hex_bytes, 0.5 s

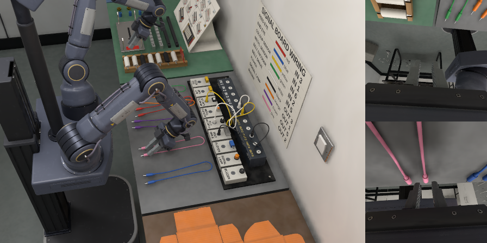R -103 1295 1030, -68 70 -21, 30 0 -95, 22. L -211 1110 1515, -55 83 -12, 21 0 -98, 22. Base. Camera 1328, 2 73 68, 100 -3 0

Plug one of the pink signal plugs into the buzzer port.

85E8068A27FA810803CDA800800800800800800CCA800800800
